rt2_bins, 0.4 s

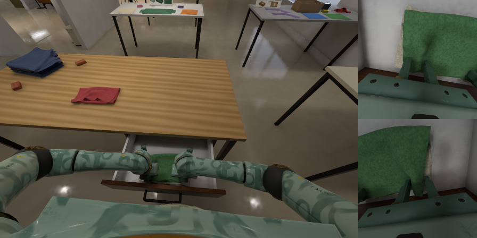R 289 -5 724, 4 1 -100, 2 -100 0, 36. L 286 169 722, 5 -1 -100, 2 -100 1, 31. Base. Camera 122 6 1421, 60 5 -80, 8 -100 0

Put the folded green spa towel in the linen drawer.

0 128 123 126 128 128 128 146 128 132 127 128 128 128 160 128 128 128
